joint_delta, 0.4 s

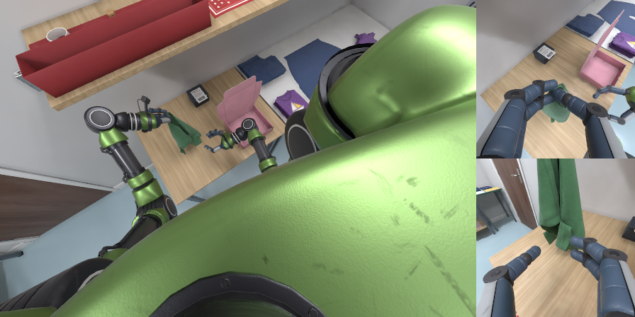R joints 15 -13 97 71 -100 5, 454 -97 1028, 65 66 -39, 71 -70 0, 45, tips 0 -32 145, 12 31 147, -12 30 146. L joints -6 17 107 61 -112 56, 575 8 1211, 46 -54 -71, -80 -60 -6, 0, tips 0 2 140, 12 -6 144, -12 -6 144. Torso joints 823. Base. Camera 76 -30 1800, 26 -18 -95, -56 -83 0

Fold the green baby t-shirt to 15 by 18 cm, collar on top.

R463547389492555456501t500500500i500500500m500500500 Lt500488493i500512494m500513494 B500500500
